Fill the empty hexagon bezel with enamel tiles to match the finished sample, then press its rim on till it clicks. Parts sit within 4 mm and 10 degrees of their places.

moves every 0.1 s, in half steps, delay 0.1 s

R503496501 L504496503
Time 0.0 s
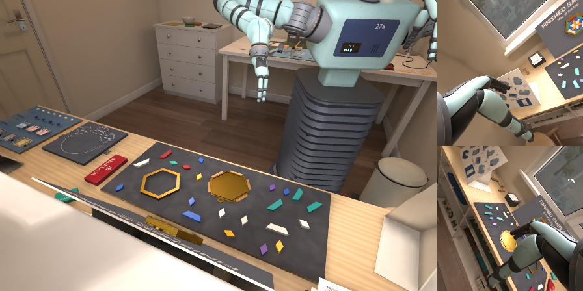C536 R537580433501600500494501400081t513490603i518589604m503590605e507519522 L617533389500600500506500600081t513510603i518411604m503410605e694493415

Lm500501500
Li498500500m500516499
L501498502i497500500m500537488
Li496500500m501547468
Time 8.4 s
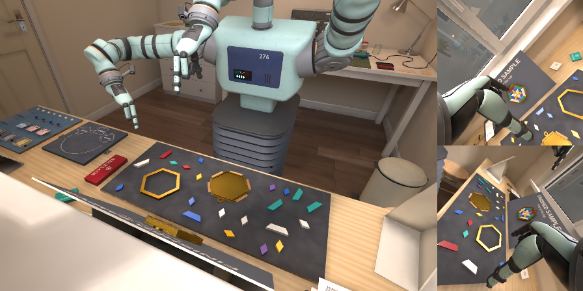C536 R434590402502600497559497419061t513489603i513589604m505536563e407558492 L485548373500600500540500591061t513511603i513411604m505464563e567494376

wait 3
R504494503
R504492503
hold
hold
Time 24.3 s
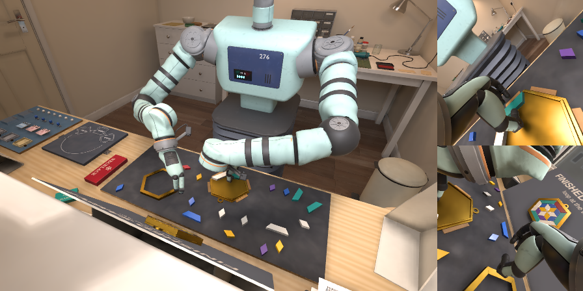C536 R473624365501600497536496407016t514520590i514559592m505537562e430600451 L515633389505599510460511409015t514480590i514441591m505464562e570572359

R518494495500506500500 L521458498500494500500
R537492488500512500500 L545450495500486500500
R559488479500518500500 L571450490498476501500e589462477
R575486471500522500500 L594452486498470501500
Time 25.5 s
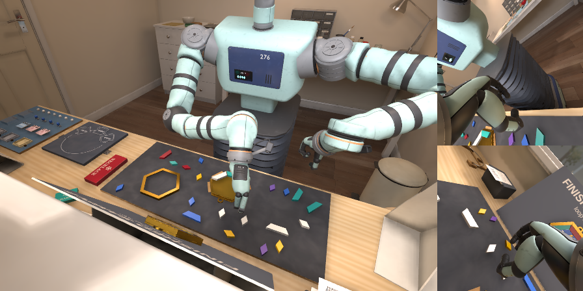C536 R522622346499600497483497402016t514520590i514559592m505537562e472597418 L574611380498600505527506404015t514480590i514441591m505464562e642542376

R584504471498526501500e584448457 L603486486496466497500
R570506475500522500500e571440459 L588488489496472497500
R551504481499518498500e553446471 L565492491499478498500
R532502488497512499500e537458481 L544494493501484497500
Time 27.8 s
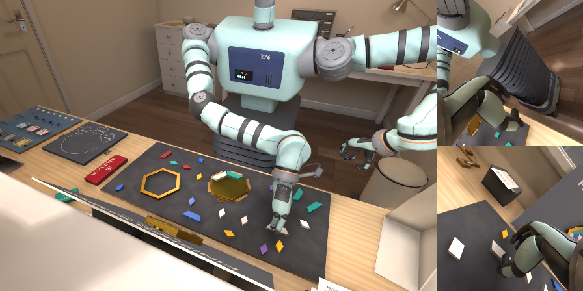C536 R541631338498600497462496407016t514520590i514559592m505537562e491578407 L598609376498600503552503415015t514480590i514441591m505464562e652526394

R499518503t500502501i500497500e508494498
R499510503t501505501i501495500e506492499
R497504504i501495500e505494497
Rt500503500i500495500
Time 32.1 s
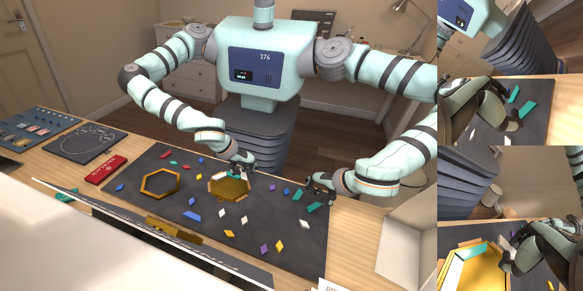C536 R522624378504600501600496509006t515525590i515550591m505537553e440562414 L571624357498600503552504415015t514480590i514441591m505464562e637551370

R499534503500496500500 L499532503e489516492
R499536503498496501500 L499538503
R499530503 L499534503
R499518503 L499526503
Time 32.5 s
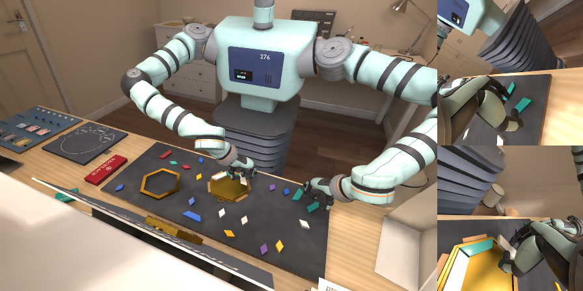C536 R522631378503600501599497511006t515525590i515550591m505537553e441567414 L570631357498600503552504415015t514480590i514441591m505464562e635555369

R499510503 L499518503t500497500i500503500
R499504503 L499510503t501495500i501505500
R499500503t500504498i501495498m500501500 L499504503
R499500503t500501499i500498499m500501500 L499500503i501505500
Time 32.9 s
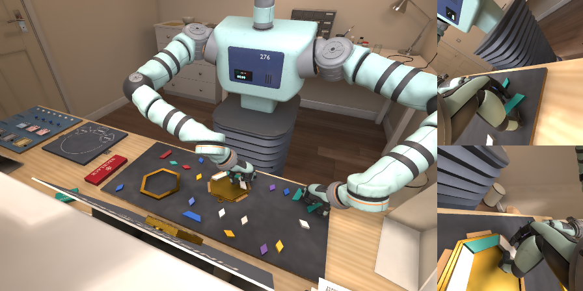C536 R522634379503600500599497511006t515525590i515550591m505537553e442568414 L570636357498600503552504415010t514477590i515445592m505464562e634557369

Rt500499500i500501500m500499500 Lt500498500i500505500
Rt500498500m500499500 Li500504500
R499498503499500498500t500498500i500502500 Lt500501500i500501500
R499500503500500491500t500497500i500503500 Lt500500499i500502499
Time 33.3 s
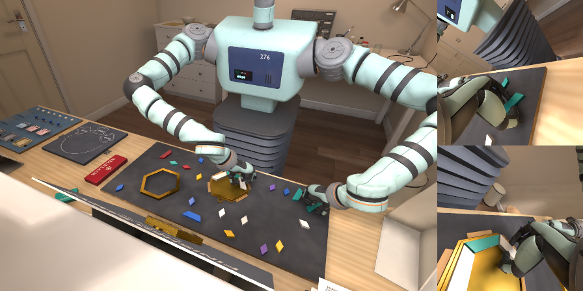C536 R522634379503600500599497511008t515524590i515551591m505537553e441569415 L570636357498600503552504415007t514475591i515448592m505464562e634557369

R501500502502500486500 Lt501497498i501504497m500500498
R504498503502500490500 Lt501495498i501505497m500500497
R506498504t500499500i499505500
Rt499499500i499506500m500500504 Lt500494498i501506498m500500497
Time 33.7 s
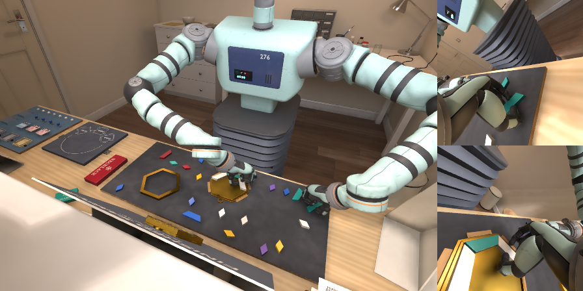C536 R522634379511599501599489511012t515521590i515554591m505537553e441572416 L570636357498600503552504415006t515475590i515449591m505464560e634557369

R500496504t499499500i499504500m500499506
R499494503m500499506 Lm500500497
Rm500500505
Rm500501504
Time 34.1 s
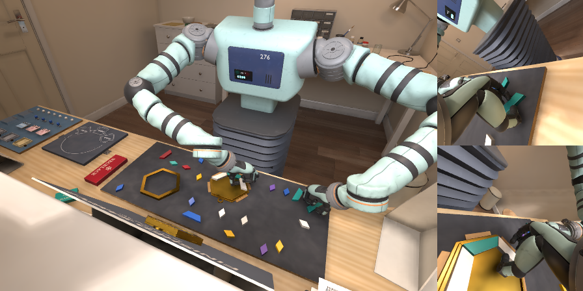C536 R523634379510599501599489511015t514520590i514559591m505536559e441572416 L570636357498600503552504415005t515475590i515450591m505464557e634557369

Lm500500498
R499496503
R499484503 L499484503
R496472502 L496470502m500499498
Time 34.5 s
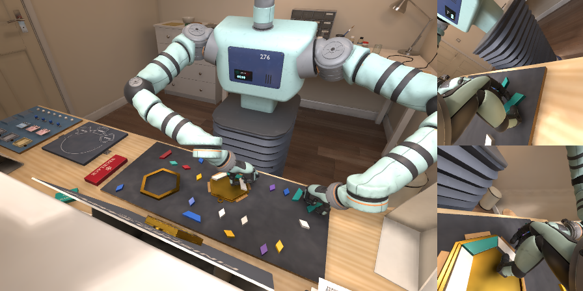C536 R523634379510599501599489511015t514520590i514559591m505537562e440571416 L570635357498600503552504415005t515475590i515450591m505464555e635557369

R486462498 L480464506
R470456490500498500500 L459464512500498500500
R452458482501496502500 L435470518
R438464475500496504500e482472505 L413478522500498500500
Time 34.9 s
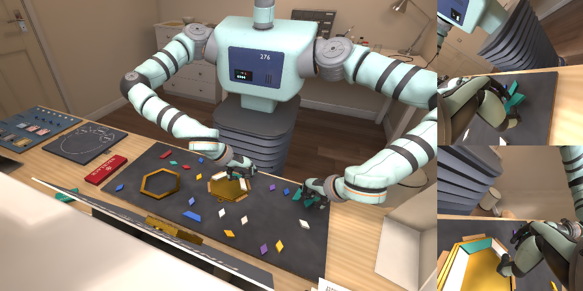C536 R518625377510599501599490512015t514520590i514559591m505537562e437566417 L564628359498600503553503415006t515475590i515450591m505463553e632555366

R428474469500496504500i500499500e483476506 L400484524500496500500
R423484468500494504500i500499500 L392486526500496500500e427518463
R421494468498494505500t500503499i500497499m500500499 L390488527500496500500e419516465
R422502470498496505500t500501500i500499500m499500500 L391488529499496503500e417518470
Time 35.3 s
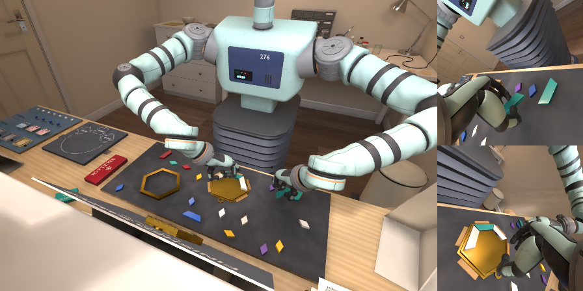C536 R502621369507600501598493516015t514520590i514558591m505537562e433562419 L541626364499600503555503416006t515475590i515450591m505463553e616559358

R430506473499496503500m500500501 L401490526499496503500
R439508477499496503500m500500501 L417492522500496500500
R455506482500496504500 L438492516
R471504488 L459494512499498503500
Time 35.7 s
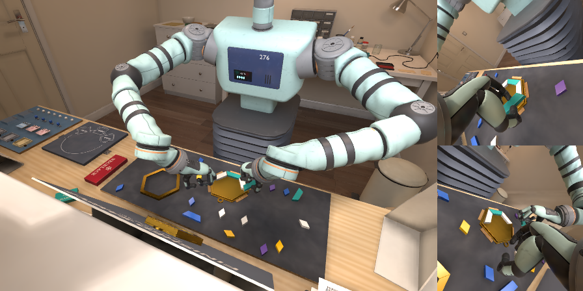C536 R487623363505600501598495519013t514521590i514557591m505537563e433563419 L521624368499600503557503418006t515474590i515450591m505463553e601562355

R486500494 L477496507
R493500499 L488496504
R496498500498500501500 L495496503
hold
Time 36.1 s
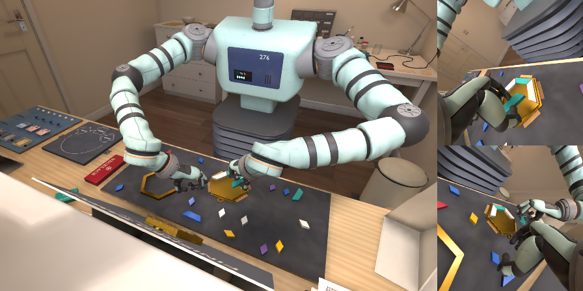C536 R483624362504600501598496520013t514521590i514557591m505537563e433564419 L516624369498600503557504418006t515474590i515450591m505463553e598563354

hold
hold
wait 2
R504498503 L502496504
hold
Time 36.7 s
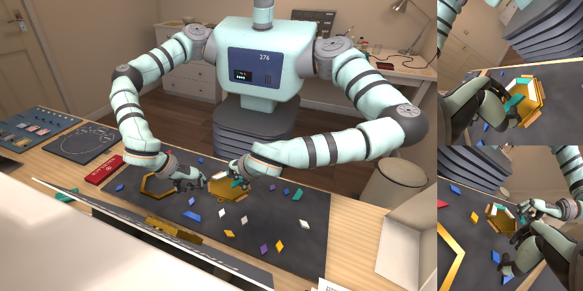C536 R483624361504600501598496520013t514521590i514557591m505537563e433564419 L516624369498600503557504418006t515474590i515450591m505463553e598562354

hold
R501496502
hold
L501500502
L501516502500498500500
L501532502
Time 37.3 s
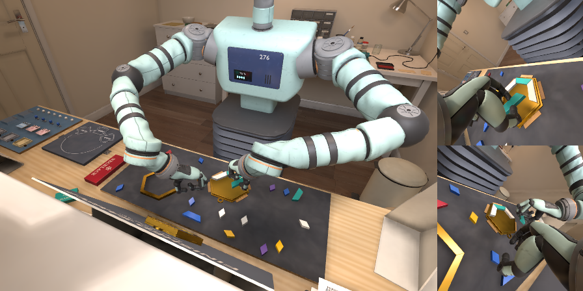C536 R484624361504600501598496520013t514521590i514557591m505537563e433564419 L516626369498600503558504419006t515474590i515450591m505463553e598564354

L501534502
L501528502
L501520502
L501512502
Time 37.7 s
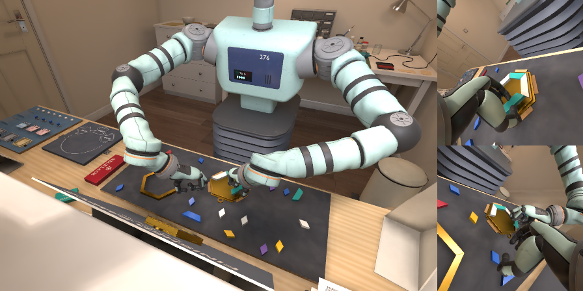C536 R484624361504600501598496520013t514521590i514557591m505537563e433564419 L516633369498600503558504419006t515474590i515450591m505463553e597568355

L501504502
L502500504t500496499i501505498
Lt500499499i500502499
L501500502t500501500i500499500
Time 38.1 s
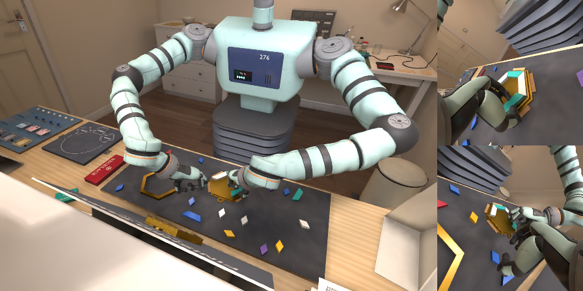C536 R484624361504600501598496520013t514521590i514557591m505537563e433564419 L516634369498600503558504419006t515475590i515450592m505463553e597569356

hold
L501498502497500499500t500502500i500498500
L501498502493500495500t500503501i500498500
L502500499489500492500t500503500
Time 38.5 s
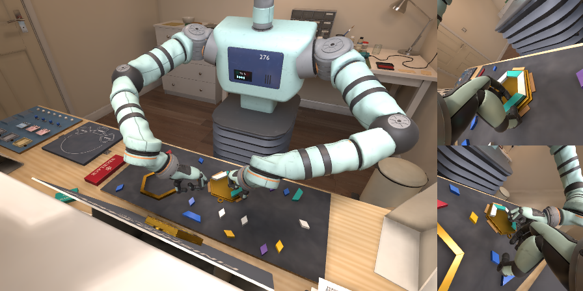C536 R484624361504600501598496520013t514521590i514557591m505537563e433564419 L516634369500600501558501419009t515476590i515447592m505463553e597568355

L503498496491500496500t500503500e489486497
L506498495496500497500t499504500i499498499
L505496497t499504501i499495500m500501504
Lt499501501i499495500m500500505
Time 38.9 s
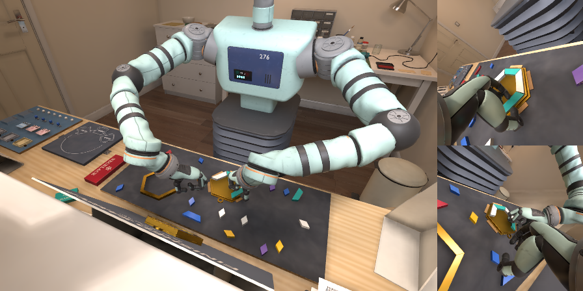C536 R484624361504600501598496520013t514521590i514557591m505537563e433564419 L517634368503600497558496419014t514480590i514443592m505463554e596566355

L501494502t500500501m500500505
Li500499500m500500505
Lm500500504
Lm500500503
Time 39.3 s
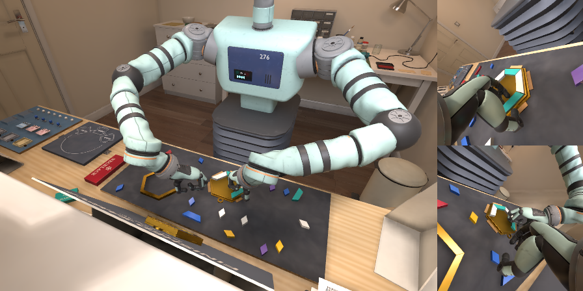C536 R484624361504600501598496520013t514521590i514557591m505537563e433564419 L517634368502600497558496419016t514480591i514441592m505463560e596566355

L501496502
L501486502
R504496503 L502472499m500500501
R521494505 L512460485501496502500
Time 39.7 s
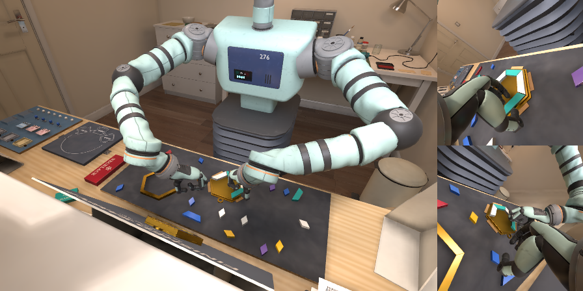C536 R484624361504600501598496520013t514521590i514557591m505537563e433564419 L517631368502600497558496419016t514480591i514441592m505463562e597564355

R543492509 L527454468501492502500
R571488511 L545456448503486501500
R594486513e531492473 L561464431504482503500
R607488517 L571478419505478504500
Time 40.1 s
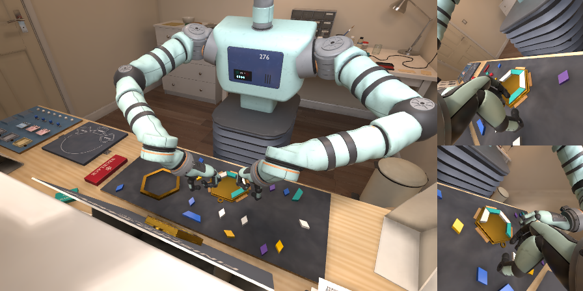C536 R499622363504600501598496520013t514521590i514557591m505537563e437563415 L527622356501600499566498425016t514480591i514441592m505463563e608558356

R615488518 L573490414504478503500
R617492519500500500500 L566500419504480503500e532496510
R617496519 L556508433504482503500
R617500519 L543508451501486502500
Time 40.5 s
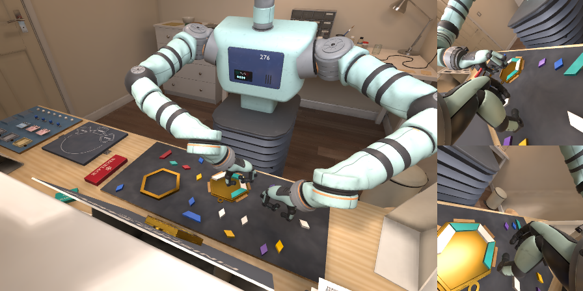C536 R525621367503600501598497520013t514521590i514557591m505537563e450562408 L542622339498600502577503437016t514480591i514441592m505463563e617557358

R613504519e578504472 L528506468500490500500
R603504517 L515502481
R589506515 L507500492
R566504511 L502498499498498501500
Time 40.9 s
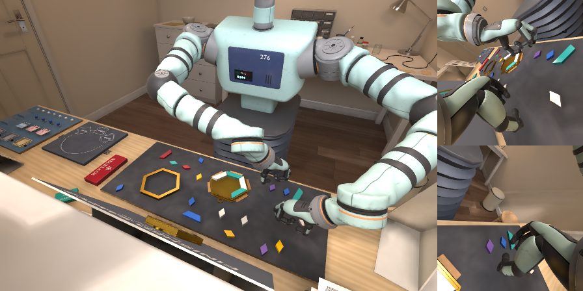C536 R548623370503600502598497520013t514521590i514557591m505537563e466563403 L546624333497600503580504440016t514480591i514441592m505463563e618558359

R543502509
R525500505 L499496503
R511498503
R505498504
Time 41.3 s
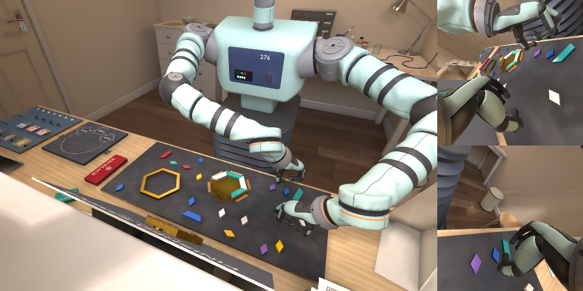C536 R555624371503600501598497520013t514521590i514557591m505537563e472564402 L546624333497600502581504441016t514480591i514441592m505463563e618558359

R502498504
hold
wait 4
R496496502
hold
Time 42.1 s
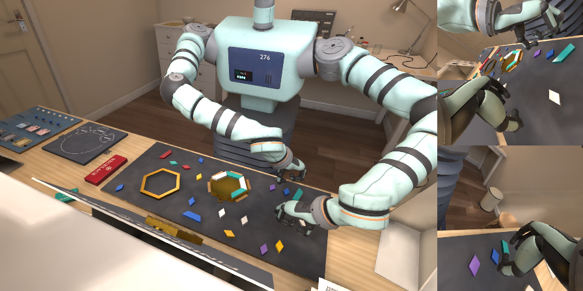C536 R555624371503600501598497520013t514521590i514557591m505537563e472564402 L546624333497600502581504441016t514480591i514441592m505463563e619558359

L497496504
hold
hold
R499516503
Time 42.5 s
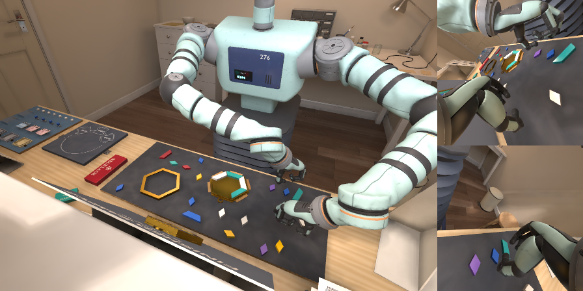C536 R555624371503600501598496520013t514521590i514557591m505537563e472564402 L546624333497600502581504441016t514480591i514441592m505463563e618558359

R499532503
R499536503498500501500
R499536503
R500528504e512516505
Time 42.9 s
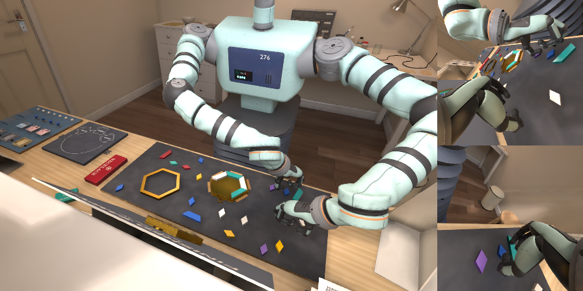C536 R555632371503600501598497520013t514521590i514557591m505537563e474570403 L546624333497600502581504441016t514480591i514441592m505463563e618558359

R499518503t500503500i500498500
R499510503t500505500i500495500
R499506503
Ri500495500
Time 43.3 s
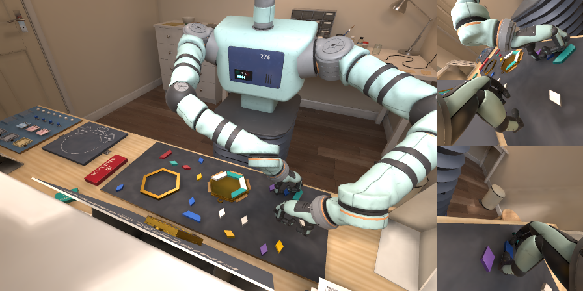C536 R555636371503600501598497520008t514525590i515554591m505537563e475571404 L546624333497600502581504441016t514480591i514441592m505463563e618558359

Rt500502500i500496500
Rt500499499i500499499m500500499
Rt500501499i500497498m500500498
Rt501504498i501495497m500500497
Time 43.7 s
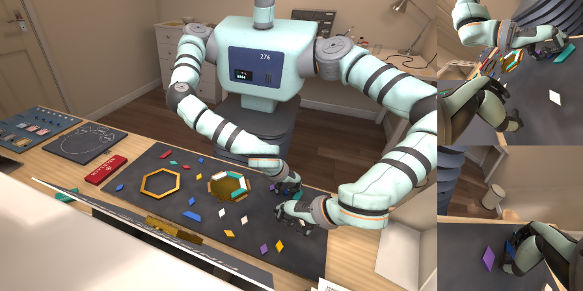C536 R555636371503600500598497520007t514525590i515552591m505537562e475571404 L546624333497600502581504441016t514480591i514441592m505463563e618558359

Rm500500497
Rt501506498i501495498m500500497
Rm500500497
R499494503
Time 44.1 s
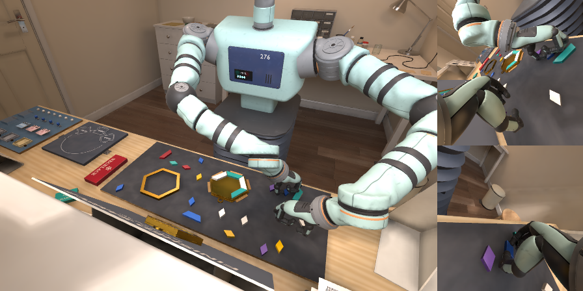C536 R555636371503600500598497520006t515526590i515551591m505537558e475571404 L546624333497600502581504441016t514480591i514441592m505463563e618558359

R499484503i501494498m500500497
R496472505 L501496506
R482464505 L507492519
R465462507m500500498 L515488535
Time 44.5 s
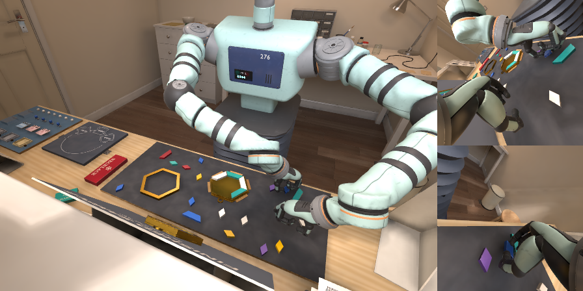C536 R553631371503600500598497520006t515526590i515551591m505537555e472568403 L547623335497600502581504441016t514480591i514441592m505463563e620558360

R442468509 L524484555
R422476510 L533484573
R410482512m500501499e424488519 L538490584
R405486512502500499500e422488524 L541496589502502499500
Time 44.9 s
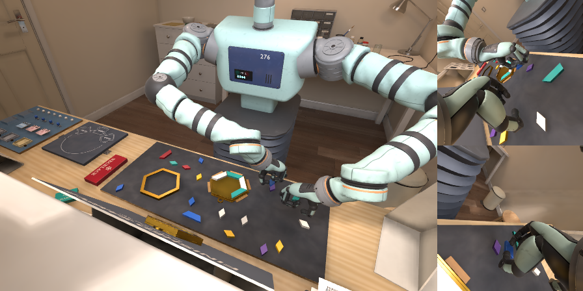C536 R538626373503600500598497520006t515526590i515551591m505537553e456564406 L554621349497600501581503441016t514480591i514441592m505463563e632553366

R413488511 L538502584
R424492510 L533508573
R443494507 L524508555502500499500e520486517
R461494507 L516506537
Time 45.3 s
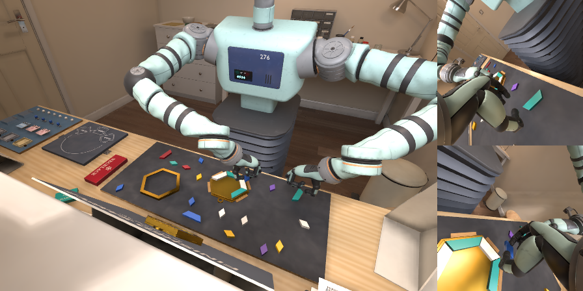C536 R521624374504600500598496520006t515526590i515551591m505538553e443563412 L561623365497600501580503441016t514480591i514441592m505463563e640548373

R476496506 L509504522
R488498504 L505500513
R495498503 L502498508
hold
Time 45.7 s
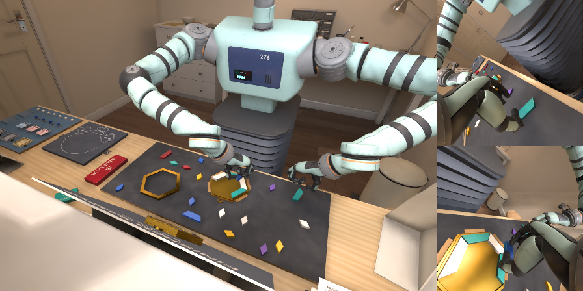C536 R518624375504600501598496520006t515526590i515551591m505538553e441563413 L562624368497600502580503441016t514480591i514441592m505463563e641548374

hold
hold
R499512503500502500500 L499514503
R499528503 L499532503
R501532502 L499538503
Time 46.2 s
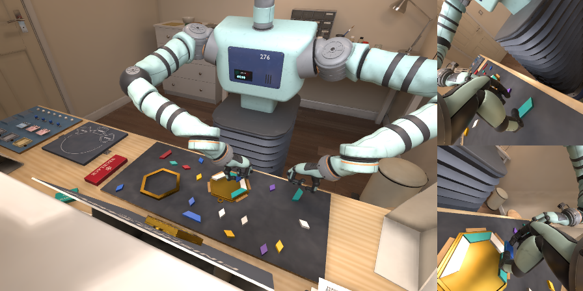C536 R518627375503600501598497519006t515526590i515551591m505538553e441565413 L562628368497600502580503440016t514480591i514441592m505463563e640550373

R501526502 L499536503
R498518501 L499528503
R499512503t501504498i501496498 L500518504t500497500i500503500
R499506503t500501499i500499499 L499510503t501495500i501505500
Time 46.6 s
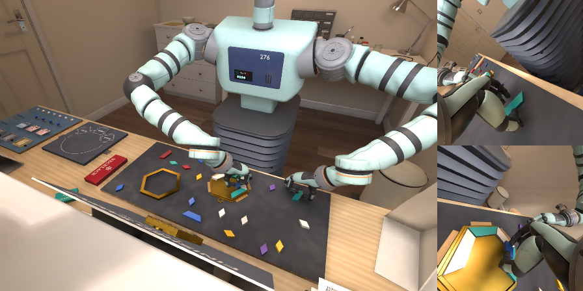C536 R518633375503600501598496519006t515526590i515551591m505538553e442569414 L562635368497600502580503440015t514480591i514441592m505463563e639555372

Rt500499500i500501500 L499504503i501505500
R499498503t500499500 Li501505500
R501498502499502498500t500498500i500502500 L499498503i500505500
R501498502503502487500t500497500i500502500 Lt500498500i500504500
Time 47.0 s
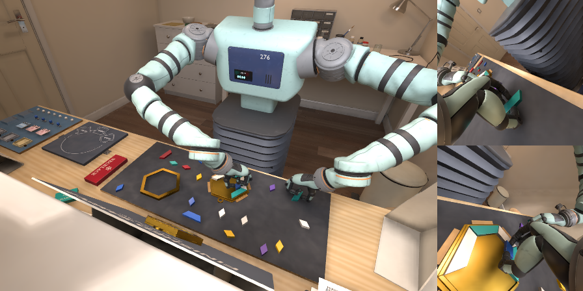C536 R518633375504600501598496518009t515524590i515553591m505538553e442569414 L562636368497600502580503441008t514476591i515448592m505463563e639555372

R500500504504500478500 Lt500497500
R502500504503500483500t500499500i500502500m500499503 Lt500500499i500502499
R504498503t499499500i499504500m500499506 Lt500498498i501504498m500500498
Rt499498500i499505500m500499506 Lt500496498i501506497m500500497
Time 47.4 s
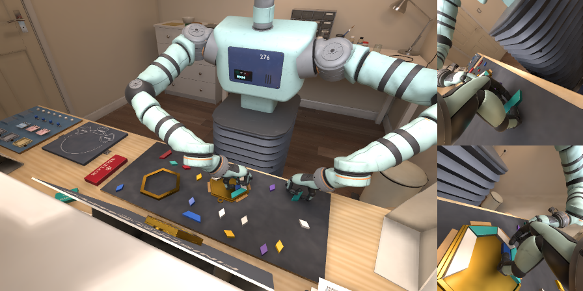C536 R519633375515599503597485518012t515522590i515555591m505537556e441574417 L562636368498600502580503441007t514476590i515449592m505463562e639555372

R501496502i499503500m500500505 Lt501495498
Rm500500504 Lt501494498i501506497m500500497
R499496503
Lm500500497
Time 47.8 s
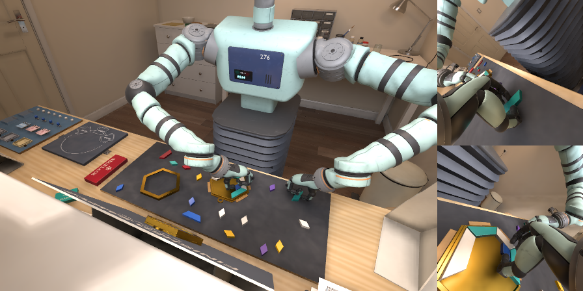C536 R519633375515599503597485518015t514520590i514558591m505536562e441574417 L562636368497600502580503441006t515475590i515450591m506463558e639555372

hold
R499496503
R499486503e500490496 Lm500500498
R499478503e495484496
R494480510e490488503
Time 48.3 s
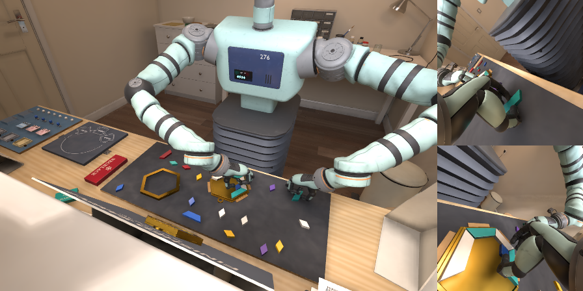C536 R519631375515599503597485518015t514520590i514558591m505537562e440572416 L562636368497600502580503440006t515475590i515450591m506463555e639555372

R487484518e483492511 Lm500500498
R479488529e473496518
R471494540e465496524
R467498541e464498530
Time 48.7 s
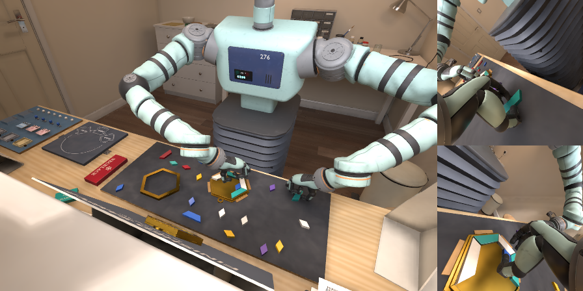C536 R515629381515599503597485518015t514520590i514558591m505537562e434570420 L562636368497600502580503440006t515475590i515450591m506463554e639555372

R469500541e468500530
R476504532e476502523
R484506522e486504516
R490508512e496508509
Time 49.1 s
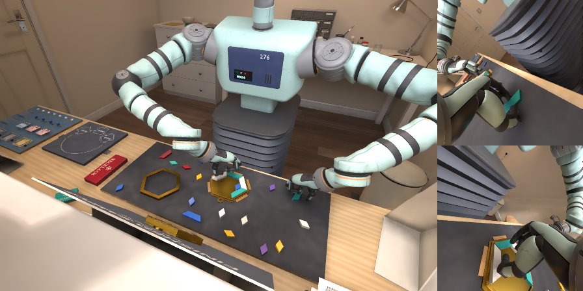C536 R509630387515599502597485518015t514520590i514558591m505537562e428570426 L562636368497600502580503441006t515475590i515450591m506463553e639555372

R497510504e502510504
R501508502e504508500
R499504503499500498500e504504498
R501502502e502504499
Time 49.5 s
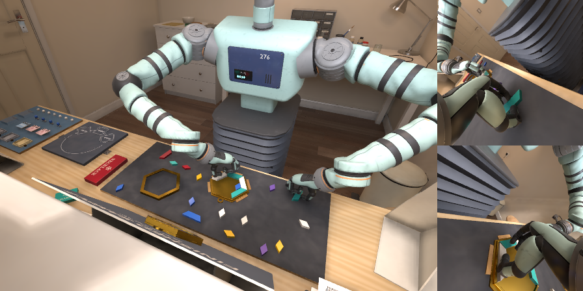C536 R509632388515599503597484518015t514520590i514558591m505537562e428571426 L562636368497600502580503441006t515475590i515450591m506463553e639555372

Re504506498
R504498503
hold
R502500504t501500501
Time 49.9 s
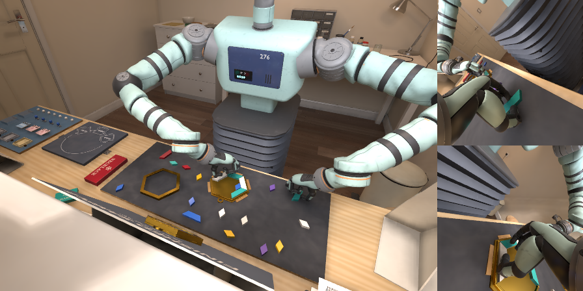C536 R509633388516599502597484518015t514520590i514558591m505537562e429572426 L562636368497600502580503441006t515475590i515450591m506463553e639555372

hold
R497500504
R496500505
R497496504t501499501
R499494503
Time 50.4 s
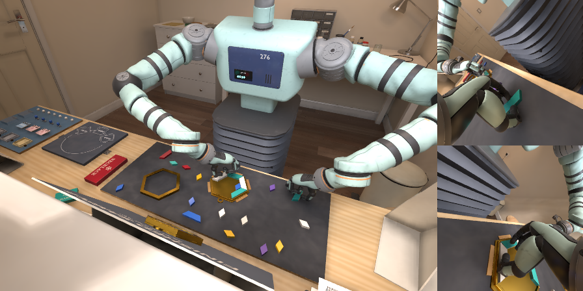C536 R509632388516599503597484518014t514521590i514558591m505537562e428571426 L562636368497600502580503441006t515475590i515450591m506463553e639555372

R499494503t500498501
Rt500499500
hold
hold
R499488503 L501484502
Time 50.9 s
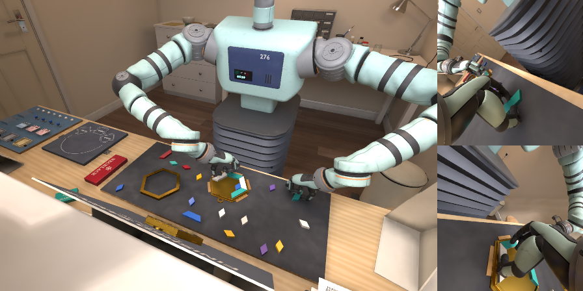C536 R509632388516599503597484518016t515520591i514558591m505537562e428571426 L562636368497600502580503441006t515475590i515450591m506463553e639555372

R496476502 L496470502
R479468499501508502500 L484464504500496500500
R457464495501518502500 L468466507500490500500
R432466490499528503500 L446472509500482500500
